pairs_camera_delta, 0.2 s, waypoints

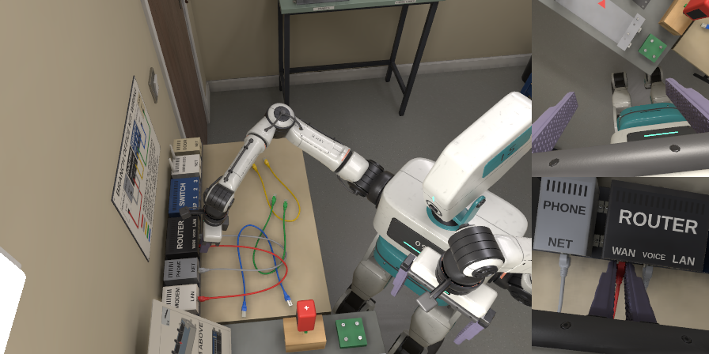R -191 213 1270, -27 61 74, -8 -78 62, 12. L 318 266 810, 4 61 79, -73 -53 44, 128. Base. Camera 2075, -4 -61 -79

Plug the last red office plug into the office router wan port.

R: position x=+0 y=-1 z=+1 rotation rx=+0.0 ry=+0.2 rz=+0.4 grip=+10 | L: position x=+0 y=+0 z=+0 | base forward=+0 left=+0 turn_left=+0.0
